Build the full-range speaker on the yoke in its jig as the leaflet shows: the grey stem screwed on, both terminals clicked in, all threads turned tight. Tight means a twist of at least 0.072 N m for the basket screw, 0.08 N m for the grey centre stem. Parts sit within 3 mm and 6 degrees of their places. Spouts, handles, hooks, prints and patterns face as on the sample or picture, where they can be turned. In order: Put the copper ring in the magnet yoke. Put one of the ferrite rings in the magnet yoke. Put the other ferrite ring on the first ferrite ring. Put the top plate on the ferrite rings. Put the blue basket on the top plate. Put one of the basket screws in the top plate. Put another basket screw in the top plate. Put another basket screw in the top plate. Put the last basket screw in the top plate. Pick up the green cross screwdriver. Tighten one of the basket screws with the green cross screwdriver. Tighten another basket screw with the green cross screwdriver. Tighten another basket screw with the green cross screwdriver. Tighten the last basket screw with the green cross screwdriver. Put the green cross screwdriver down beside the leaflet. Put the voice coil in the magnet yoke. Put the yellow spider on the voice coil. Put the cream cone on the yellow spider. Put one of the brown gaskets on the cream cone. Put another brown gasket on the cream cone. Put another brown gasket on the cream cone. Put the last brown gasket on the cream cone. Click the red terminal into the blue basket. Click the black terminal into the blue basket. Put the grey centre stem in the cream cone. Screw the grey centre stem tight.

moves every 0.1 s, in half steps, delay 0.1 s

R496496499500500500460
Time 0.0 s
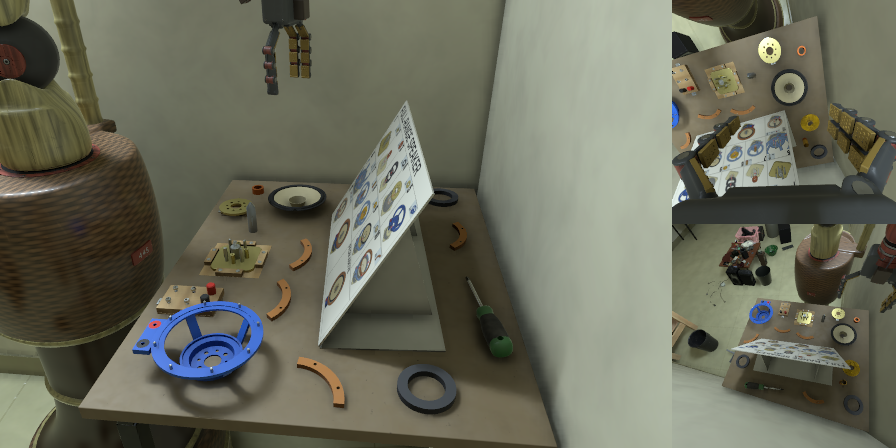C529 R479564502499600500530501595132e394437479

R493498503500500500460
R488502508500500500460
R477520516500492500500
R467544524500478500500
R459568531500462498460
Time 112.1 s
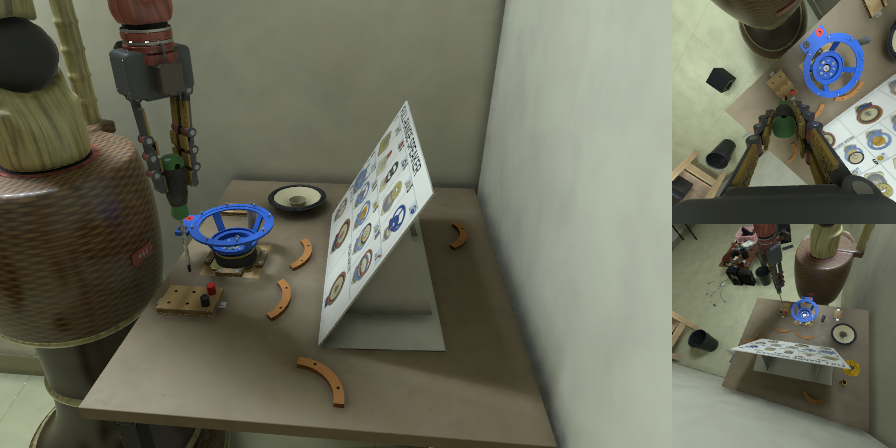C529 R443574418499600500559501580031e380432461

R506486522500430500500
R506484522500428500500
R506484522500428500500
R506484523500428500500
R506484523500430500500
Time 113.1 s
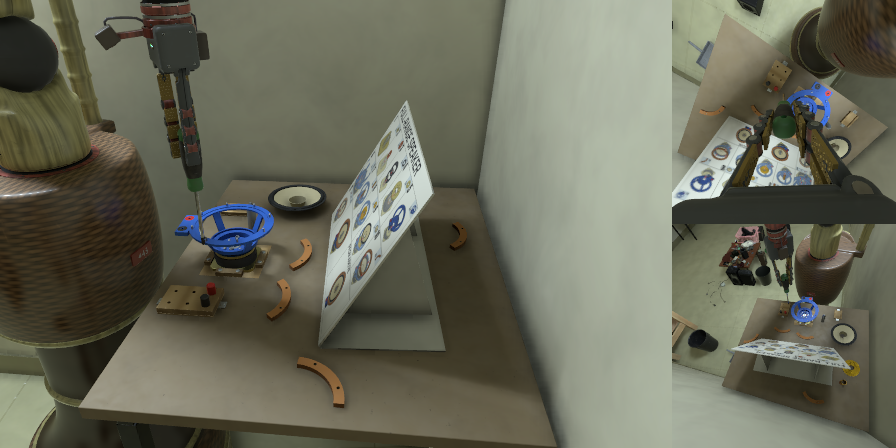C529 R447568429499600499441500581031e375431466

R506484522500428500500
R506484522500428500500
R506486522500428500500e500496502
R506486522500430500500e500496502
R506486522500430500500e500496502
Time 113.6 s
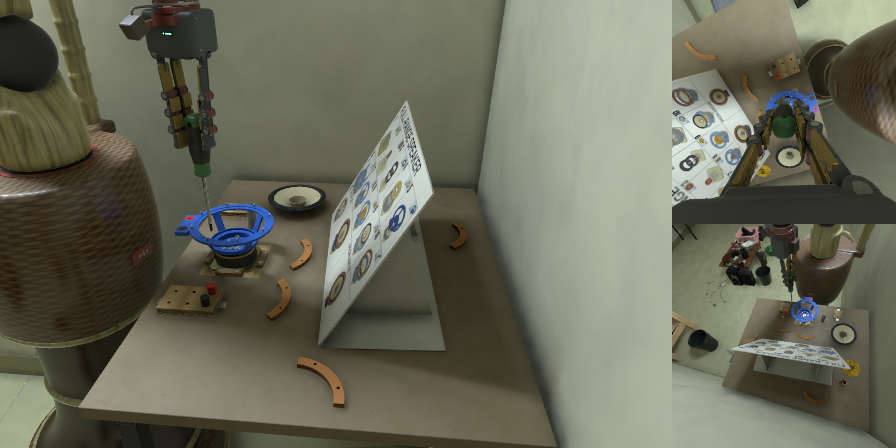C529 R449565435500600499405500531031e373430468

R504488519502428500500e500500502
R503488517502428500500e500500502
R503490515500428500500e500500500
R503490515500428500500e500500500
R502492513500428500500e500500500
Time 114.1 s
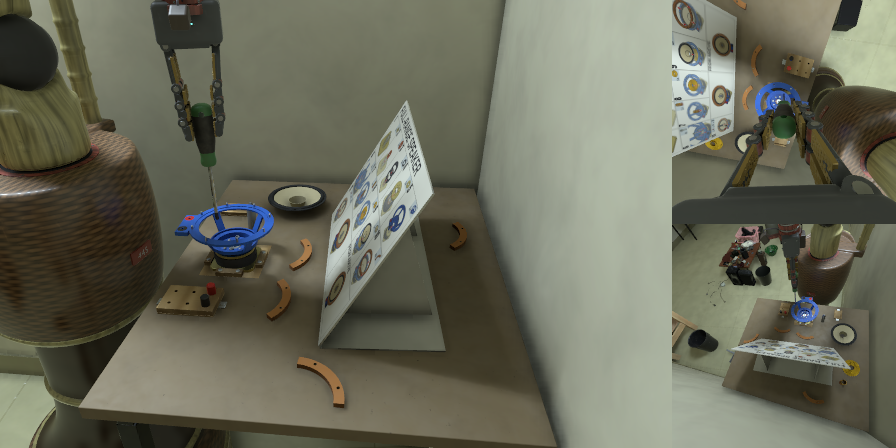C529 R451562440500600499405499469031e372430469

R502492513500430500500e500500500
R503494515500434498500e502498500
R504494519500442498500
R504512519500458500500
R504540519500478500500
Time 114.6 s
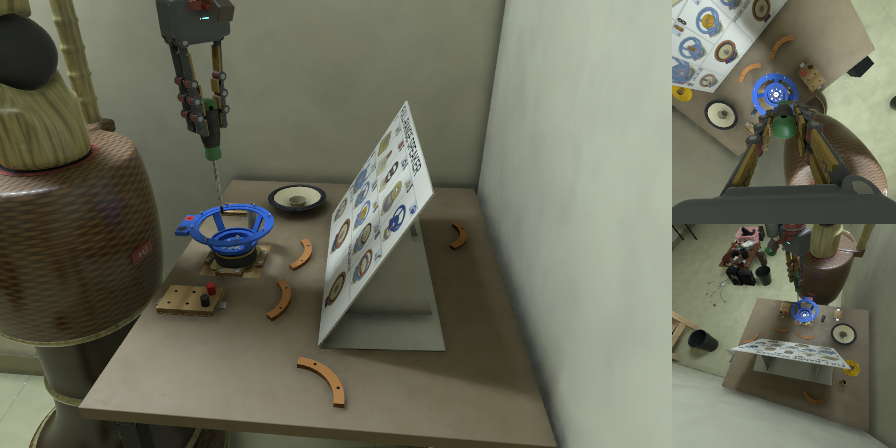C529 R452562444500600499437500422031e372430469

R503562515
R501566506
R498556500
R496544497
R496526499
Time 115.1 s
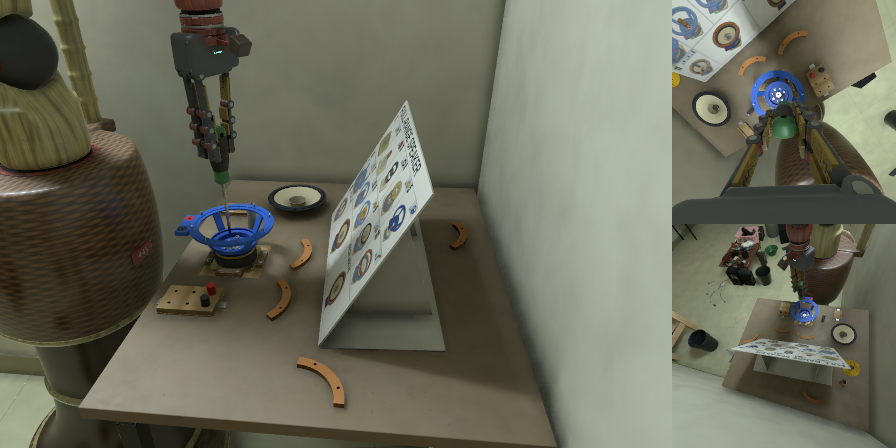C529 R453577447500600500441500419031e384432466

R496510499
hold
hold
hold
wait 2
R496498497
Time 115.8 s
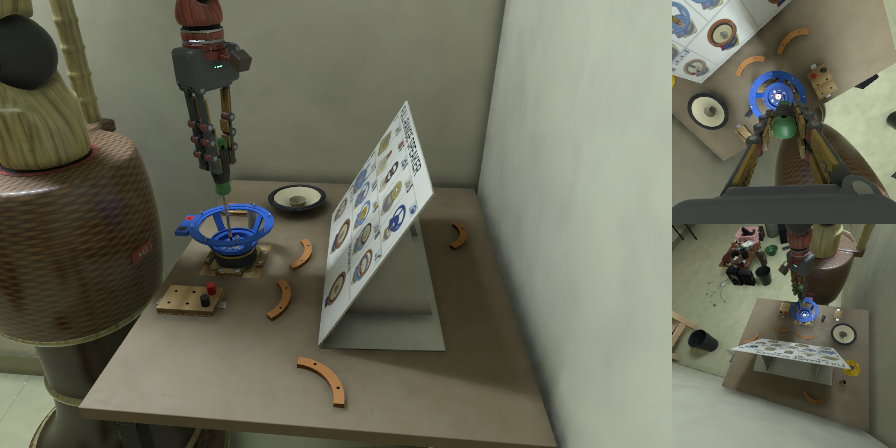C529 R453579447500600500441500419031e385433466

hold
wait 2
R498500500
R498504500
R498506500
R498506500
